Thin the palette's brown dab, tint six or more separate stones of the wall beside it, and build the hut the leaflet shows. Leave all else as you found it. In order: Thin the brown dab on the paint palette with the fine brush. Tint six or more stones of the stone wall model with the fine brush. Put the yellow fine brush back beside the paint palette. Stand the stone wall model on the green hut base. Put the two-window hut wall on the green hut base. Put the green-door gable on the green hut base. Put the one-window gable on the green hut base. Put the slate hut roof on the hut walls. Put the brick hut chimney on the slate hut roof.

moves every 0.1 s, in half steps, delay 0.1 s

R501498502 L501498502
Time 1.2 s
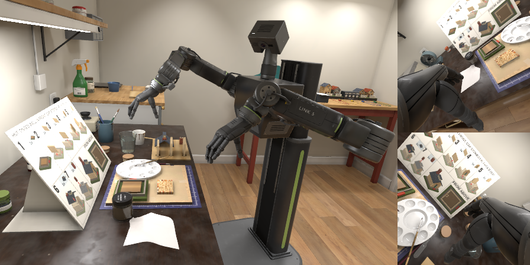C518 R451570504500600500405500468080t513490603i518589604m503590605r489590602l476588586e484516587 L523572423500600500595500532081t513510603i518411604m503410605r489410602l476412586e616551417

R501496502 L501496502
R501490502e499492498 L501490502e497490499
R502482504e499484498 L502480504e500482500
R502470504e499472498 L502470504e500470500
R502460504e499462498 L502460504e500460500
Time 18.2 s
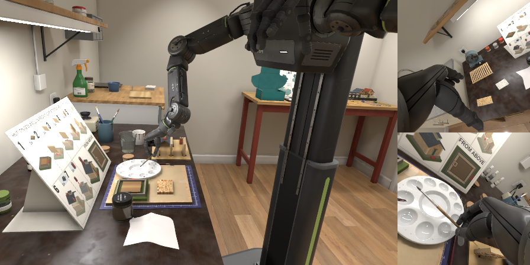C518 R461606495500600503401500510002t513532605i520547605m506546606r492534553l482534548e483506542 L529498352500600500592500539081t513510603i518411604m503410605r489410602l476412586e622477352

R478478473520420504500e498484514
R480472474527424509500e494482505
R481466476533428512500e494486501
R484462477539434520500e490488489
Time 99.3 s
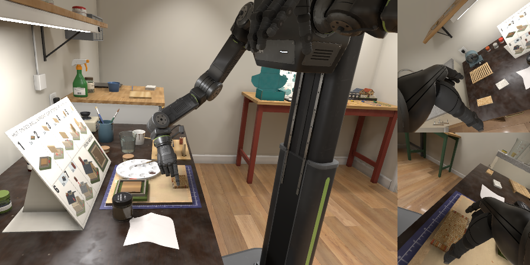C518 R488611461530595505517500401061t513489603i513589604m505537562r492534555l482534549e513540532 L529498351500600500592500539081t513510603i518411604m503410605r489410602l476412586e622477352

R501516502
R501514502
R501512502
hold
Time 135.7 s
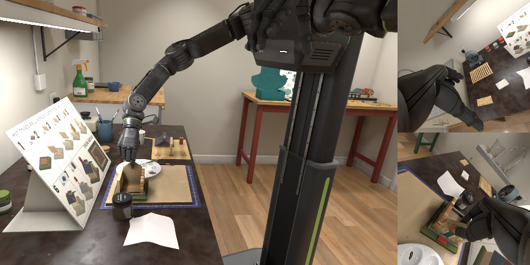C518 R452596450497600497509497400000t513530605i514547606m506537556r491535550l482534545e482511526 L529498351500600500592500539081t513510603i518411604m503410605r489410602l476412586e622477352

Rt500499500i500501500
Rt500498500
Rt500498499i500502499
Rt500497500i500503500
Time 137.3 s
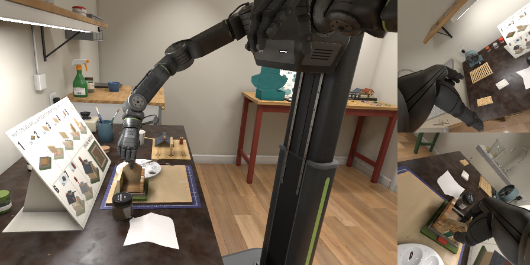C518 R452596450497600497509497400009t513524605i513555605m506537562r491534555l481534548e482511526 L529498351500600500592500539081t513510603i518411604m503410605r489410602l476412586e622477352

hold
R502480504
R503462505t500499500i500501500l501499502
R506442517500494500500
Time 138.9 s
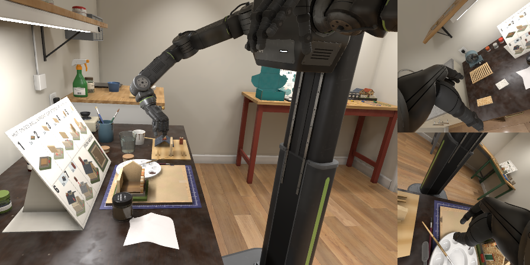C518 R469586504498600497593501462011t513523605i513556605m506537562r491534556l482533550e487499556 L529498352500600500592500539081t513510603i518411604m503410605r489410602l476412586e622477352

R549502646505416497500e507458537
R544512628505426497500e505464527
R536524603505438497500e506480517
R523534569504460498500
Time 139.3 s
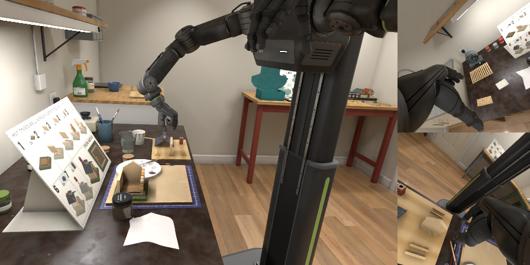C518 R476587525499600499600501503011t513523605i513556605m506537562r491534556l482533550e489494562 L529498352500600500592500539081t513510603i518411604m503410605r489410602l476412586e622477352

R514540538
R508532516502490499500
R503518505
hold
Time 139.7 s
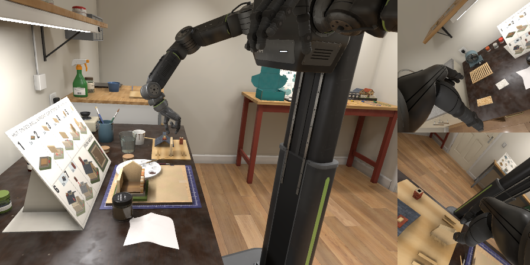C518 R478592529500600500599500512011t513523605i513556605m506537562r491534556l482533550e489496561 L529498352500600500592500539081t513510603i518411604m503410605r489410602l476412586e622477352

hold
hold
R501510502
R500520500
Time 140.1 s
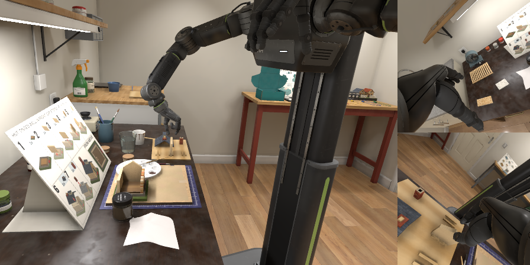C518 R478593529500600500599500513011t513523605i513556605m506537562r491534556l482533550e489496561 L529498352500600500592500539081t513510603i518411604m503410605r489410602l476412586e622477352

R500530500
R500534500
R501534502
R503530501
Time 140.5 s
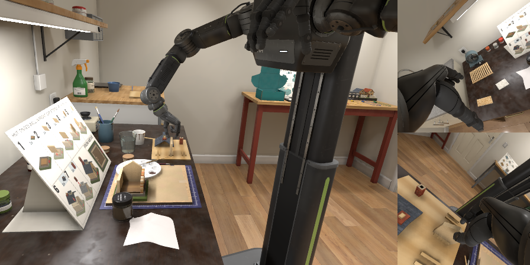C518 R477598529500600500599500513011t513523605i513556605m506537562r491534556l482533550e488499558 L529498352500600500592500539081t513510603i518411604m503410605r489410602l476412586e622477352

R503520501
hold
hold
Rt500504500i500498500
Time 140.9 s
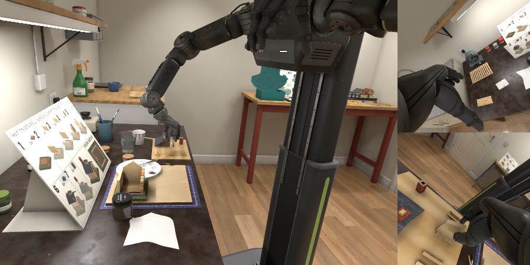C518 R477601529500600500599500513011t513523605i513556605m506537562r491534556l482533550e488501557 L529498352500600500592500539081t513510603i518411604m503410605r489410602l476412586e622477352

Rt500506500i500496500
Rt500506500i500495500
Rt500506500i500495500
Rt500506500i500495500
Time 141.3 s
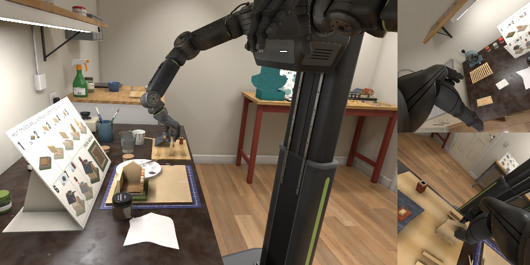C518 R477601529500600500599500513002t513529605i513551605m506537562r491534556l482533550e488501557 L529498352500600500592500539081t513510603i518411604m503410605r489410602l476412586e622477352

Rt500506500i501495500
Rt500502499i500498499
Rt500506497i501494497m500500499r500500498l500500499
Rt500507497m500500497l500500498
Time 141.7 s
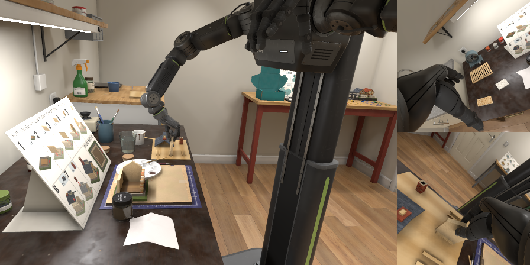C518 R477601529500600500599500513000t513531605i513549605m506537562r491534555l482533550e488501557 L529498352500600500592500539081t513510603i518411604m503410605r489410602l476412586e622477352

Ri501493498r500500497
Rt501507498i501494499m500500497l501500498
Rm500500497r500500498l501500498
Rr500500498
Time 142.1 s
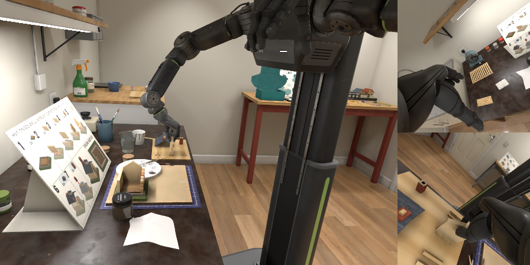C518 R477601529500600500599500513000t513532604i513549606m506537558r491533553l482533547e488501557 L529498352500600500592500539081t513510603i518411604m503410605r489410602l476412586e622477352

hold
Rm500500499r500501498l500501499
R501496502
R501480502
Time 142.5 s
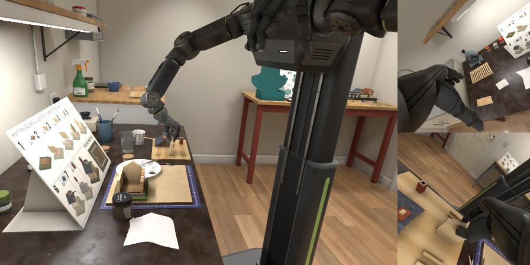C518 R477601529500600500599500513000t513532604i513549606m506537556r492534550l482534546e488501557 L529498352500600500592500539081t513510603i518411604m503410605r489410602l476412586e622477352

R501456502e497470517
R502426499
R502402499e504438538
R501388497e507430541
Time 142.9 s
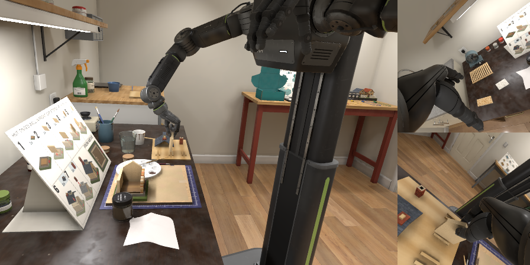C518 R477591529499600500599501513000t513532604i513549606m506537556r492534550l482534545e488495561 L529498352500600500592500539081t513510603i518411604m503410605r489410602l476412586e622477352

R499384489499506498500e506428535
R494404456498520501500e495442512
R485428418499538503500e482466487
R476458378497556504500e470488463
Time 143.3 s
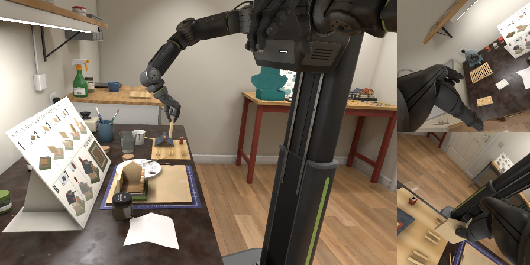C518 R476576524498600500600502504000t513532604i513549606m506537556r492534550l482534545e488485564 L529498352500600500592500539081t513510603i518411604m503410605r489410602l476412586e622477352

R470478352496570506500e466504450
R467490337495576507500e468520445
R466496331493580508500e467522438
R470498329490580507500
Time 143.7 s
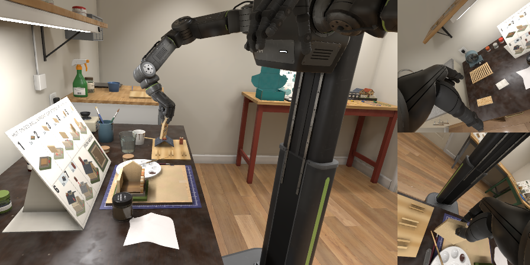C518 R471573500494600500594505467000t513532604i513549606m506537556r492534550l482534545e483487556 L529498352500600500592500539081t513510603i518411604m503410605r489410602l476412586e622477352

R469498327490582507500
R467498328488582508500
R466498327488582508500e470510419
R467498328487580509500e470506410
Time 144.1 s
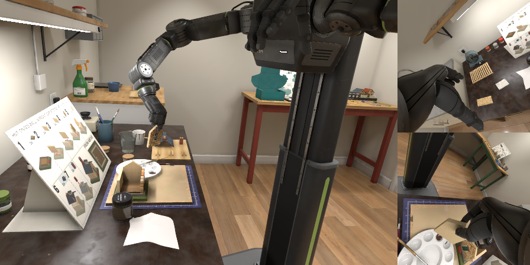C518 R465573473490600500571507429000t513532604i513549606m506537556r492534550l482534545e478490545 L529498352500600500592500539081t513510603i518411604m503410605r489410602l476412586e622477352

R467496328487580509500e470496396
R468496330484578508500e472488382
R470498338484574508500
R474512365484562508500
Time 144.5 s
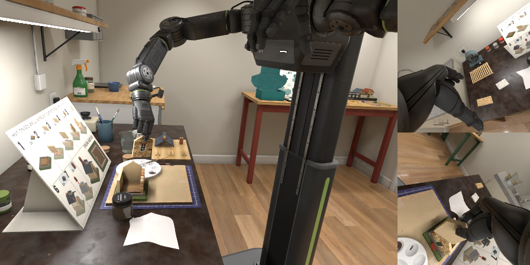C518 R461573449487599500539505408000t513532604i513549606m506537556r492534550l482534545e474489532 L529498352500600500592500539081t513510603i518411604m503410605r489410602l476412586e622477352

R483528395487548506500e497500396
R490540436491530505500e505526430
R497544468e510538462
R499534489
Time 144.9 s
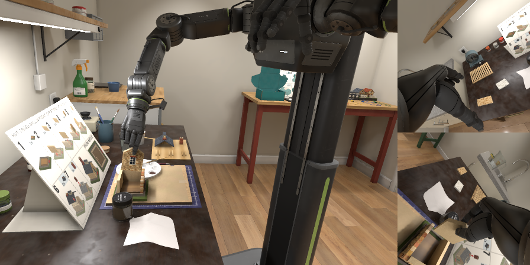C518 R458579433484599498514501401000t513532604i513549606m506537556r492534550l482534545e473490514 L529498351500600500592500539081t513510603i518411604m503410605r489410602l476412586e622477352

hold
R501508502t502506498i501493497r500501499l500500499
hold
hold
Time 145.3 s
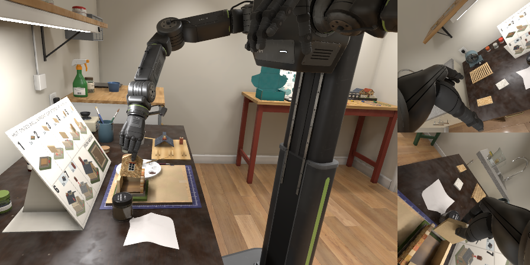C518 R457581432483599498514500401000t513532605i513548605m506537556r492535550l482534545e474492513 L529498352500600500592500539081t513510603i518411604m503410605r489410602l476412586e622477352

hold
R504498503498500501500
R504498504494496505500e501508511
R505498506491492509500e504516521
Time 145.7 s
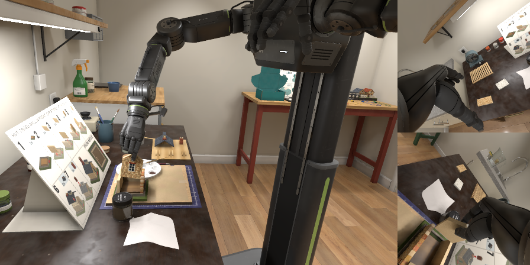C518 R457581432482598497514499401000t514531605i513548605m506537556r492535549l482534545e474492513 L529498351500600500592500539081t513510603i518411604m503410605r489410602l476412586e622477352

R505504506491492509500e505522518
R503508505e505520511
R504510504e504518504
R508510503t500507498e505516506
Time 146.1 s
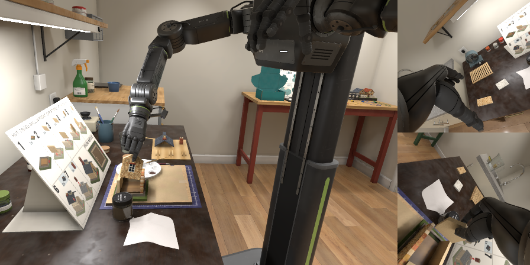C518 R458582433479597493517496402000t514531605i513548605m506537556r492535549l482534545e475495516 L529498352500600500592500539081t513510603i518411604m503410605r489410602l476412586e623477352

R508512503e506520504
R504512503499500498500e507524501
R499512503500502496500e508524503
R495512503503502492500e510526497
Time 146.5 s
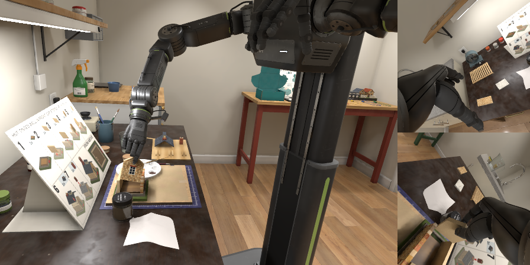C518 R458585433480598493517496402000t514531605i513548605m506537556r492535549l482534545e476498516 L529498351500600500592500539081t513510603i518411604m503410605r489410602l476412586e622477352

R492510502501500488500e509526495
R491510500502500486500
R489510501502500486500
R489510501502500486500
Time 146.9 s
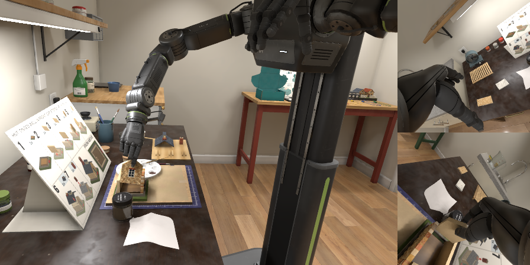C518 R457587432486599494517496401000t514531605i513548605m506537556r492535549l482534545e477502516 L529498351500600500592500539081t513510603i518411604m503410605r489410602l476412586e622477352

R492510502500500487500
R494510501501500488500
R496512502500500491500
R496514502501500493500
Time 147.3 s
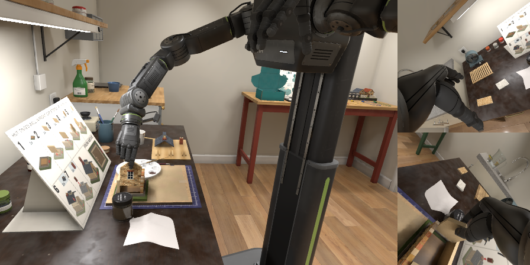C518 R455588432493600495516496401000t514531605i513548605m506537556r492535549l482534545e479506515 L529498351500600500592500539081t513510603i518411604m503410605r489410602l476412586e622477352

R497514504
R499514503
R502512504
R501510502
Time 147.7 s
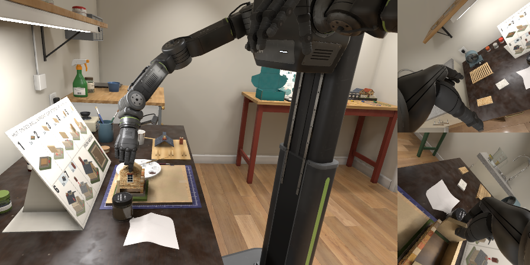C518 R455591432495600495516496401000t514531605i513548605m506537556r492535549l482534545e481509513 L529498351500600500592500539081t513510603i518411604m503410605r489410602l476412586e622477352

hold
hold
hold
hold
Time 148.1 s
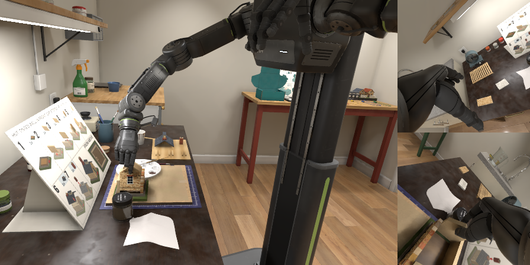C518 R455592432495600495516496401000t514531605i513548605m506537556r492535549l482534545e481510512 L529498351500600500592500539081t513510603i518411604m503410605r489410602l476412586e622477352

R502500504
R502504504499502503500
R502508504500504504500
R502510504500504504500t499507498
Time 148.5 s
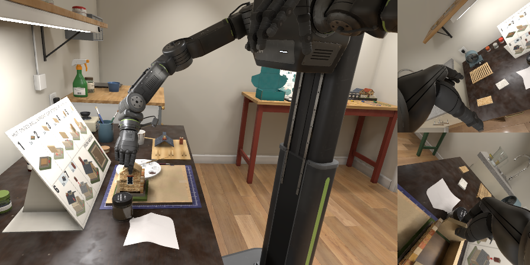C518 R455593432494600495516496401000t514531605i513548605m506537556r492535549l482534545e481510512 L529498351500600500592500539081t513510603i518411604m503410605r489410602l476412586e622477352

R502512504
R504514503501502502500
R501514502
R501514502
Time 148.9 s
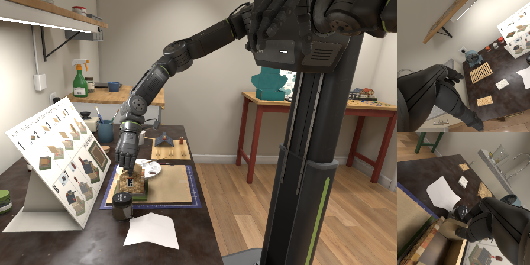C518 R455595432493600495514496401000t512532605i513548605m506537556r492535549l482534545e482511512 L529498351500600500592500539081t513510603i518411604m503410605r489410602l476412586e622477352

R502498504
hold
R501488502
hold
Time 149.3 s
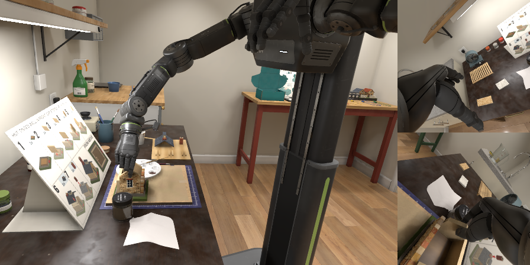C518 R455595432493600496514497401000t512531605i513548605m506537556r492535549l482534545e482511512 L529498351500600500592500539081t513510603i518411604m503410605r489410602l476412586e622477352

hold
hold
Rt502507498i501494499
hold
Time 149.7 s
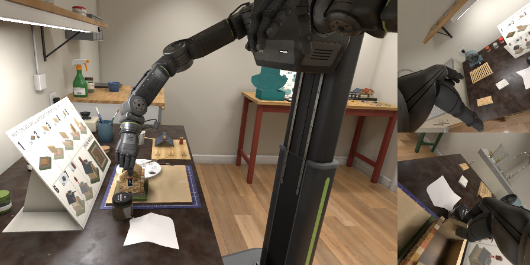C518 R455595432493600496514497401000t512531605i513549605m506537556r492535549l482534545e482511512 L529498351500600500592500539081t513510603i518411604m503410605r489410602l476412586e622477352

hold
R504500503
R504502503
R504504503
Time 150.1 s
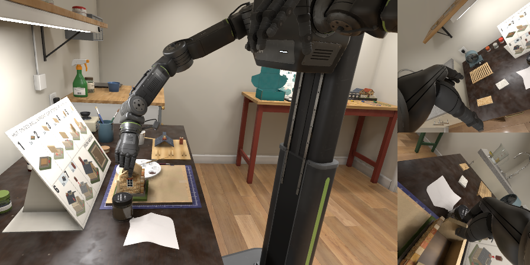C518 R455595432493600496514497401000t513531605i513549606m506537556r492535549l482534545e482511512 L529498351500600500592500539081t513510603i518411604m503410605r489410602l476412586e622477352

R503506501
hold
R501506502
R502504504
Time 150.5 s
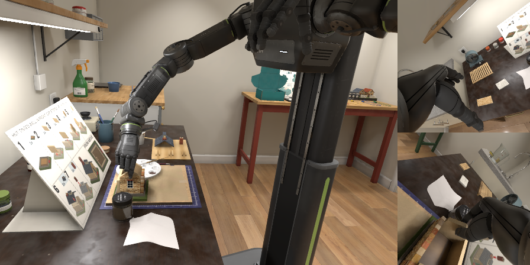C518 R455596432493600496514497401000t513531605i513549606m506537556r492535549l482534545e482512511 L529498351500600500592500539081t513510603i518411604m503410605r489410602l476412586e622477352

R502504504
hold
hold
hold
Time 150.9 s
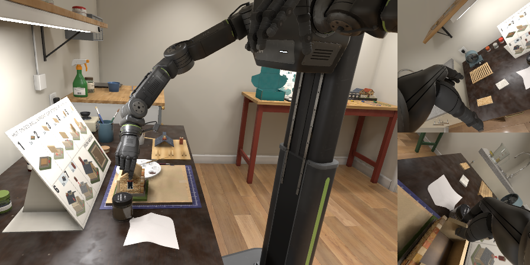C518 R455597432493600496514497401000t513531605i513549606m506537556r492535549l482534545e483513511 L529498351500600500592500539081t513510603i518411604m503410605r489410602l476412586e622477352

Rt501505499i501495499
Rt500501500i500499500
Rt500499500i500501500
R501500502t500499500i500501500
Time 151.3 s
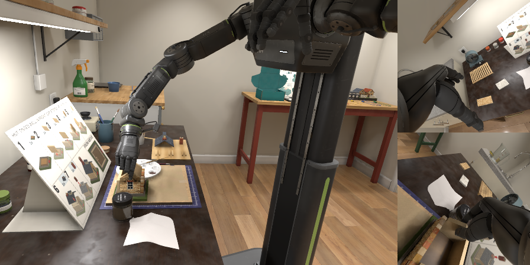C518 R455597432493600496514497401000t513530605i513549606m506537556r492535549l482534545e483513511 L529498351500600500592500539081t513510603i518411604m503410605r489410602l476412586e622477352

Rt500498500i500502500
Rt500498500i499503500
Rt500494499i499505499m500500501r500500501l500500501
R502498504m500500502r500499503
